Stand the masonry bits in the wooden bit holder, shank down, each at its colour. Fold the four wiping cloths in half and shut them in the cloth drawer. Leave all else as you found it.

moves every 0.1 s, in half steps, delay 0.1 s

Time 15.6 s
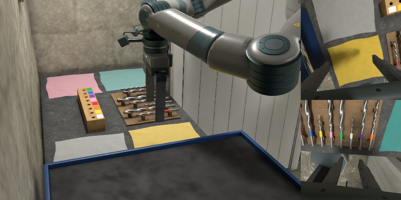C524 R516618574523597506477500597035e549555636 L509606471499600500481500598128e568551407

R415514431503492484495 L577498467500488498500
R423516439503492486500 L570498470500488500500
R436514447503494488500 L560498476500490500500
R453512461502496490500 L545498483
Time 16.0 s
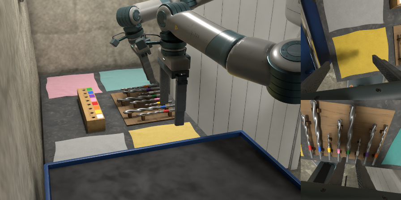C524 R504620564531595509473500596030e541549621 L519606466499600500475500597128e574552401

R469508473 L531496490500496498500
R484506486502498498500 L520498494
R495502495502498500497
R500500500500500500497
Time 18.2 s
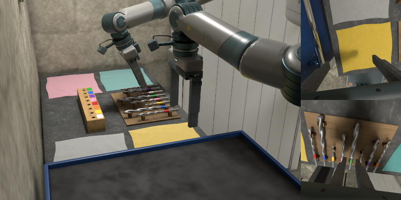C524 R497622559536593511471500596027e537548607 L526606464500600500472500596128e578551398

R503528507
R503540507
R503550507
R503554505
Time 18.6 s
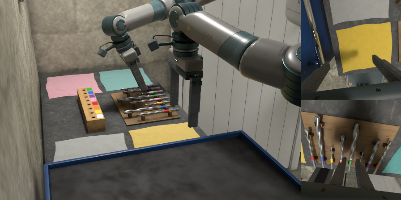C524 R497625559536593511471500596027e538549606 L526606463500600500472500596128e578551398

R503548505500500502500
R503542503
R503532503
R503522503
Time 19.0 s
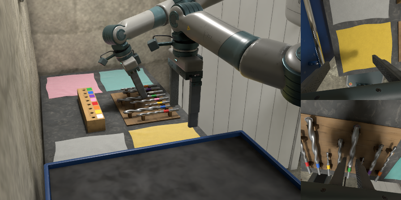C524 R497633560536593511471500596027e539553604 L526606463500600500472500596128e578551398

hold
hold
R502500500
hold
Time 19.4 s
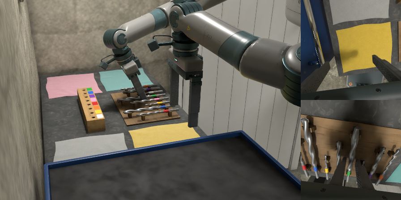C524 R497636560536593511471500596027e540554603 L526606463500600500472500596128e578551398

hold
L502498502
R502498502498500500473
hold
hold
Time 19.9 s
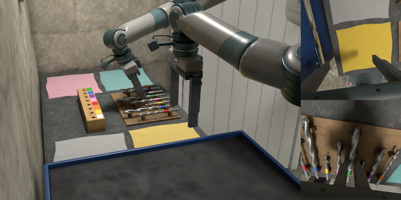C524 R497636560536593511471500596016e540554603 L526606464500600500472500596128e578551398

R503498503500500500500
hold
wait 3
R502484500
R500466500500500502500
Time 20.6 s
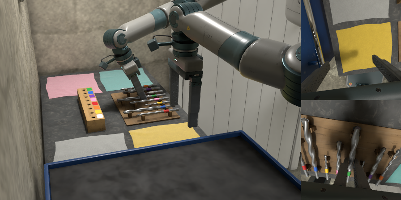C524 R497636560536593511471500596016e540554603 L526606464500600500472500596128e578551398

R488438497499500506500e489468514
R477416495497500512500e486454526
R459404489493500521500
R444406484492500529500
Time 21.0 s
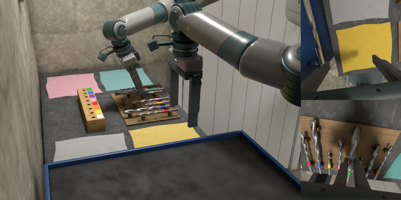C524 R495628559532594510471500596016e538551606 L526606464500600500472500596128e578551398

R433416486488500536500
R429430489487500540500
R429440499487500542500
R432448504486500544500
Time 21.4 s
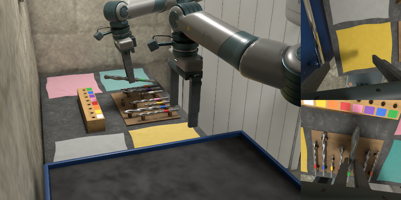C524 R484615557513599505471500596016e537544612 L526606464500600500472500596128e578551398

R436452513486500544500
R439456516486500544500
R443460518486500544500
R444462521486500544500
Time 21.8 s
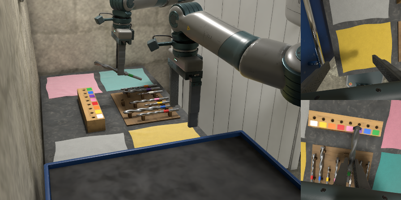C524 R474608558490599498472499596016e538542622 L526606464500600500472500596128e578551398

R448464524486500544500
R450464524485500544500e529506565
R453468527485500544500e529508564
R455470529486500544500
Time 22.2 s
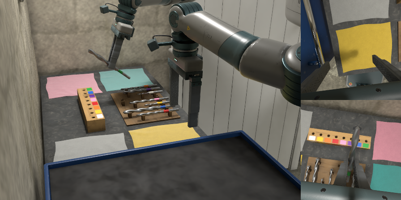C524 R464602562464593489472500596016e543543635 L526606464500600500472500596128e578551398

R455472529486500544500
R455472527486500544500
R457476528486500544500
R458478526486498544500
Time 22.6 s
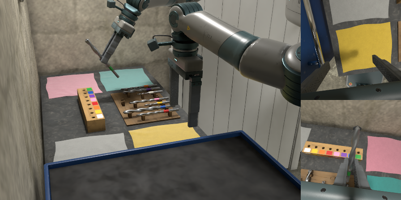C524 R457599566445582484472500596016e548545642 L526606464500600500472500596128e578551398

R458482526486500544500
R454482523486500544500
R451486518486500544500
R448490515488500545500
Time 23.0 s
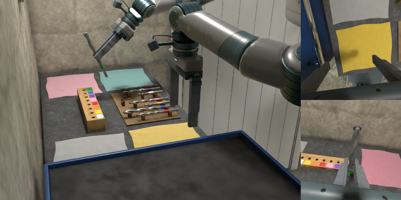C524 R450597570428566478471500596016e554551648 L526606464500600500472500596128e578551398

R436502505488500545500
R427514495489500543500
R435532488490500537500
R452546488492500527500e510566443
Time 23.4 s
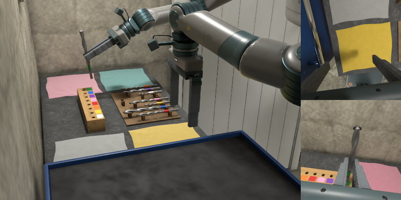C524 R439597570415546474471500596016e559560647 L526606464500600500472500596128e578551398

R473548492
R489540496
hold
hold
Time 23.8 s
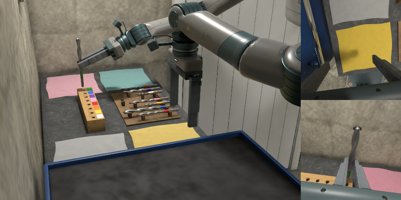C524 R434604569411537473471500596016e561569640 L526606464500600500472500596128e578551398

R502502500
hold
hold
hold
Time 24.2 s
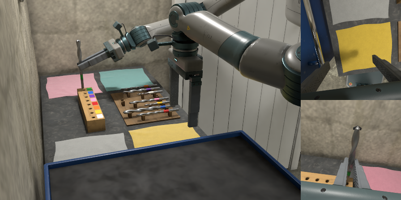C524 R434606569411538473471500596016e561570639 L526606464500600500472500596128e578551398

hold
R502496500500500502500
R502494498
hold
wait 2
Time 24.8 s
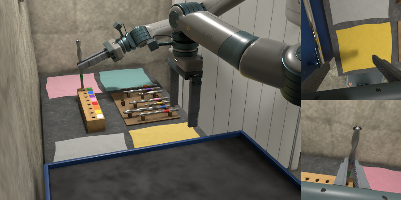C524 R434605569411537473471500596016e561570639 L526606464500600500472500596128e578551398

R504496501
R508498502
R512500503
R512502503
R508504502
R506508501
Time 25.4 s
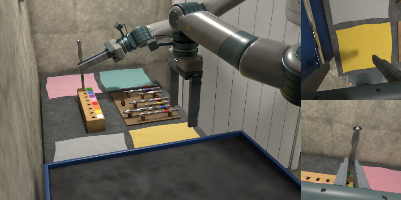C524 R435606569411537473471500596016e562571639 L526606464500600500472500596128e578551398

R504510501
R502512500
R502512500
R502512500
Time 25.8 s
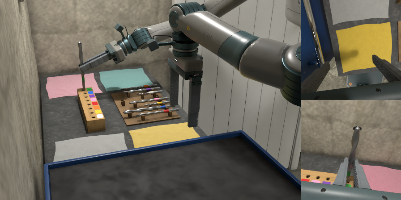C524 R435608569411537473471500596016e562572639 L526606464500600500472500596128e578551398

R504512501
R504512501
R504512501
R504514501
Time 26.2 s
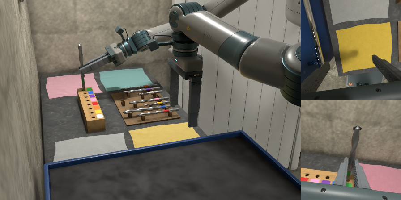C524 R435610569411537473471500596016e563573638 L526606464500600500472500596128e578551398

R504512501
R504512501
R504512501
R502512500
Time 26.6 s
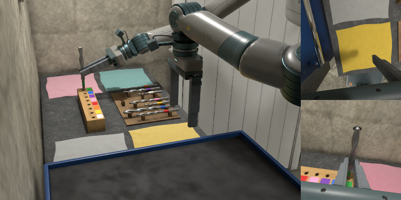C524 R435612569411537473471500596016e564575637 L526606464500600500472500596128e578551398

R502514500
R502512500
R504512499
R504512499
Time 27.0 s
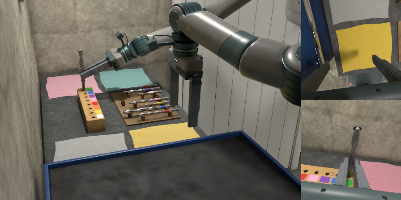C524 R435615569411537473471500596016e564576636 L526606464500600500472500596128e578551398

R504512501
R504510501
hold
R502498500500500500500
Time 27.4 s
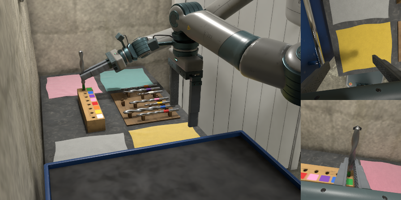C524 R435616569411536473471500596016e565577635 L526606464500600500472500596128e578551398

hold
hold
hold
hold
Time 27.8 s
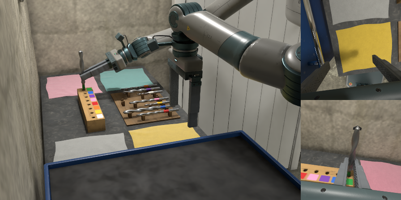C524 R435616569411537473471499596016e565577635 L526606464500600500472500596128e578552398

hold
R502498500500500498511
R504500501
hold
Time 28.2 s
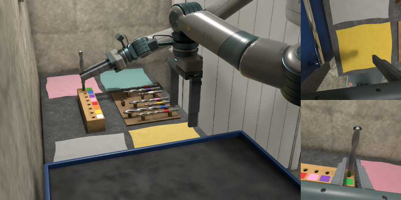C524 R435616569411537473471500596027e564577635 L526606464500600500472500596128e578551398

hold
hold
hold
hold
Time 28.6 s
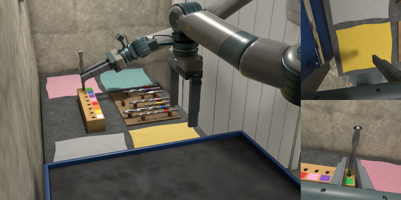C524 R435616569411537473471500596027e564577635 L526606464500600500472500596128e578551398

R504496501
R514492503
R527488506498500498500
R549480508501500494500
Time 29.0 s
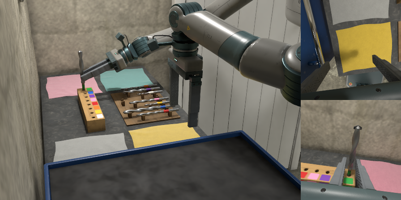C524 R436616569411537473471500596027e565577636 L526606464500600500472500596128e578551398

R568474508503500488500
R581472503505500478500
R587476494509500469500
R583480485510500461500e470434536
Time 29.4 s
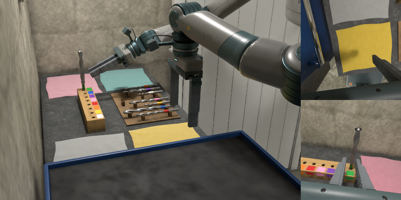C524 R448612570415546475472500596027e567573645 L526606464500600500472500596128e578551398

R578488480513498458500
R569492476514498456500
R565496473514498454500
R562496468514498454500
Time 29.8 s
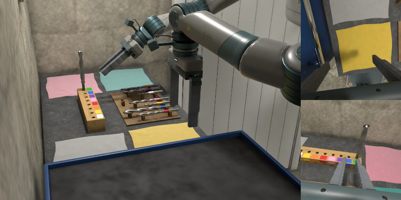C524 R458611567425563478472500596027e563565648 L526606464500600500472500596128e578551398

R560498466514500454500
R560498460514500456500
R558500459512500455500
R557500455512498455500
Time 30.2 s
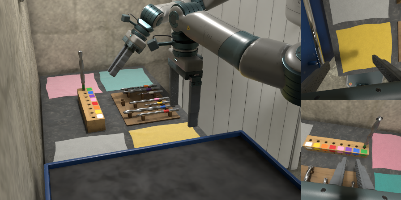C524 R467611562442580483472500596027e556558644 L526606464500600500472500596128e578551398

R557500455514498456500e447466433
R559502451514498456500e448468428
R559500451514500456500
R558502449514500456500
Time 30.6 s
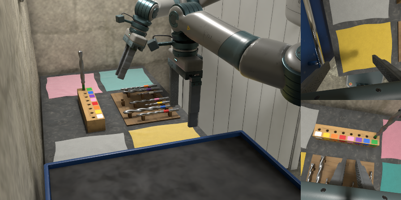C524 R475611555463592489471500596027e548554635 L526606464500600500472500596128e578551398

R558502449514500456500
R556502447514500456500
R558504447514500456500
R558504447514500456500
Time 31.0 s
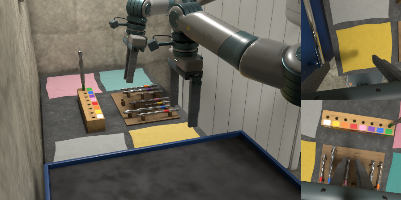C524 R484612546486599496471500596027e542550622 L526606464500600500472500596128e578551398

R560506447513500458500
R560506449513500458500
R561510454511500457500
R563518462511500457500
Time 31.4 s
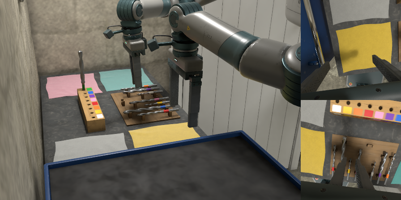C524 R493613538510599503471500596027e538549606 L526606464500600500472500596128e578551398

R563530473511500459500
R556550485509500465500
R547570498508500473500
R534578505506500483500
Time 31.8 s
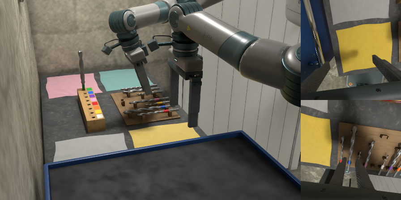C524 R502619533531595509472501596027e537550593 L526606463500600500472500596128e578551398

R523578505
R513568505
R507556504500498498500
R503542503
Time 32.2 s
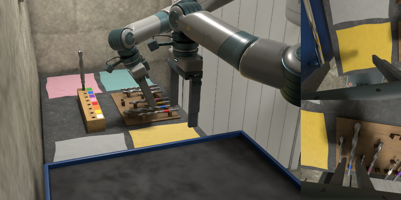C524 R506631534537592510472501596027e540556587 L526606464500600500472500596128e578551398

R502528502500500500500
hold
hold
hold
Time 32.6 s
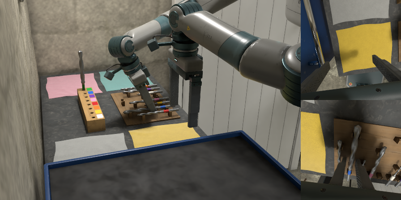C524 R506636534537592511471501596027e541558585 L526606464500600500472500596128e578551398

hold
hold
hold
R503498503
R503500503
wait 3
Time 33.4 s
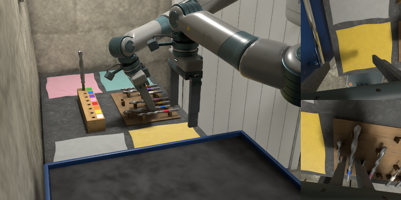C524 R506636534537592511472501596027e541558585 L526606464500600500472500596128e578551398

R502498502500500500473
hold
hold
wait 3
R502482502e494486501
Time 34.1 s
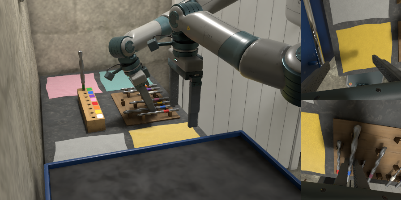C524 R506636534537592511472500596014e541558585 L526606464500600500472500596128e578551398

R501464504500500502500
R492436509499500506500
R481416514497500512500
R462404525493500521500
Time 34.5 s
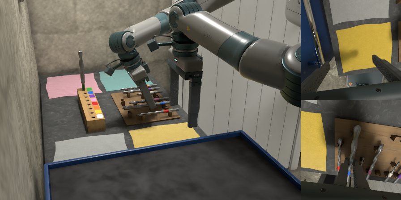C524 R505631534535593511471500596014e540556588 L526606464500600500472500596128e578552398

R448406532492498529500
R434416539490500537500
R432428543487500540500
R432440543487500542500
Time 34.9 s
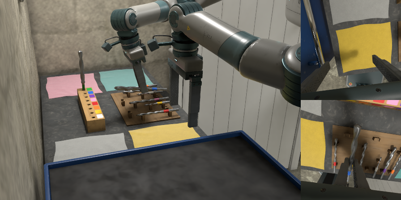C524 R496617539520598507471499596014e537550599 L526606464500600500472500596128e578552398

R434446541487500542500
R438454540487500542500e509482582
R440458540486500544500
R442460541486500544500
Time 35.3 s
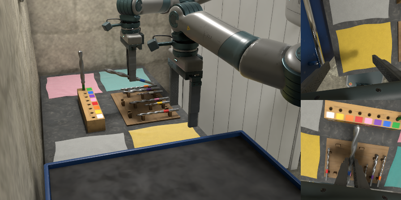C524 R486609545497600500471500596014e538547613 L526606464500600500472500596128e578552398

R447462540486500544500
R449464538486500544500
R451466539486500544500
R453470539486500544500
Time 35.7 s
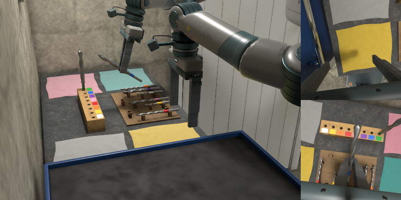C524 R477604551473596492471500596014e541547626 L526606464500600500472500596128e578551398

R455470539486500544500
R455474539486500544500
R455474537486500544500
R454476535486500546500
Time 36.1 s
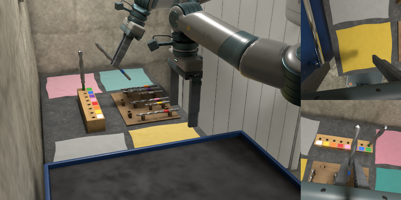C524 R468599558449585485471500596014e549550639 L526606464500600500472500596128e578551398

R452478533486500546500
R451482530486500546500
R445486527486498544500
R437490517486498544500e534540515
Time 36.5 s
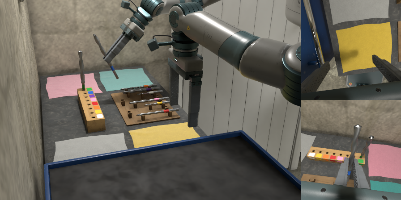C524 R461597562432571480472500596014e554554645 L526606464500600500472500596128e578551398

R427494509486500544500e526546495
R415504494486500544500e515554468
R408518482487500540500
R419534479491500533500
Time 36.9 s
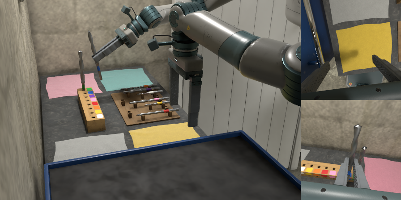C524 R448597563418551475471500596014e559561646 L526606464500600500472500596128e578551398

R439546481493500525500
R464546488
R485538495
R497522497
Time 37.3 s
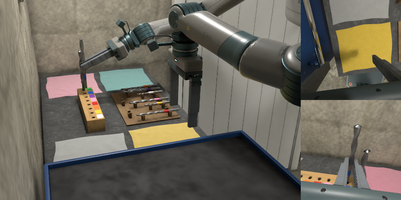C524 R438603560412539473471500596014e560570638 L526606464500600500472500596128e578551398

hold
hold
R502500500
hold
hold
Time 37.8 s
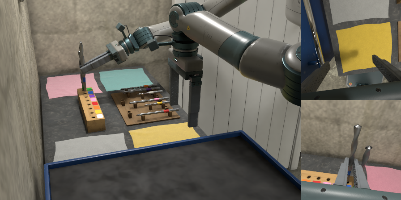C524 R438606560412539473471500596014e561572636 L526606464500600500472500596128e578551398

R502500502
R500504502
R500508502
R500510502
R502512502
